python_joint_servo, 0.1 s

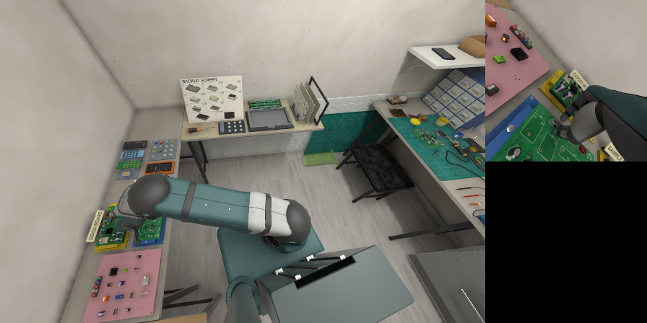R joints -66 64 85 -7 -12, 320 592 845, 12 -4 -99, 26 97 0, 4, tips 15 32 124, 16 60 126, 6 43 74. Torso joints 745. Base. Camera 6 151 1683, 51 -18 -84, -32 -95 0
arm.servo_j([-1.144, 1.124, 1.488, -0.124, -0.210])
arm.gripper.move(0.004)
arm.move_thumb(0.015, 0.032, 0.124)
arm.move_index(0.016, 0.060, 0.126)
arm.move_middle(0.006, 0.043, 0.074)
torso.move(0.745)
base.move(0.000, 0.000, 0.000)

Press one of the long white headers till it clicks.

arm.servo_j([-1.148, 1.089, 1.508, -0.109, -0.207])
arm.gripper.move(0.007)
arm.move_thumb(0.015, 0.031, 0.124)
